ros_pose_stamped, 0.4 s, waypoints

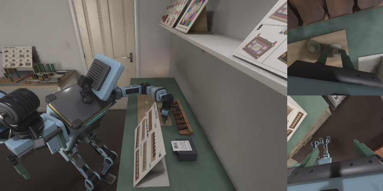R 376 -381 385, 0 0 -100, 0 -100 0, 110. L 525 386 30, -1 0 -100, 7 -100 0, 40. Base. Camera 794 -489 793, -41 76 -51, 88 47 0
right_pose: {position: {x: 0.3759, y: -0.3807, z: 0.3850}, orientation: {x: 1.000, y: 0.000, z: 0.001, w: 0.001}}
right_gripper: {position: 0.1100}
left_pose: {position: {x: 0.5249, y: 0.3860, z: 0.0304}, orientation: {x: -0.999, y: -0.036, z: 0.005, w: 0.002}}
left_gripper: {position: 0.0397}
base: {forward: 0.0000, left: 0.0000, turn_left: 0.000}

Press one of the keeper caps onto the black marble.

right_pose: {position: {x: 0.3759, y: -0.3805, z: 0.3846}, orientation: {x: 1.000, y: 0.000, z: 0.000, w: 0.000}}
left_pose: {position: {x: 0.5248, y: 0.3860, z: 0.0264}, orientation: {x: -0.999, y: -0.036, z: 0.002, w: 0.006}}
base: {forward: -0.0003, left: -0.0010, turn_left: 0.000}
